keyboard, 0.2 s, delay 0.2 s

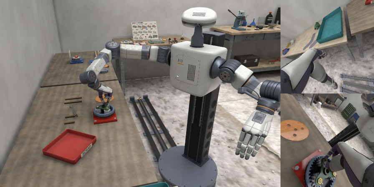R -221 624 1173, 0 100 0, 80 0 59, 2, tips 15 34 124, 16 59 125, 6 44 65, -10 40 58, -21 40 52. L 391 518 622, 0 100 0, 72 0 69, 96, tips 15 12 123, 21 -106 124, 4 -106 125, -13 -107 122, -28 -104 102. Base. Camera 705, 0 44 90, 100 1 0

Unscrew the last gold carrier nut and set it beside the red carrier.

R> q21 x2 ring 0 0 2 little 0 0 1
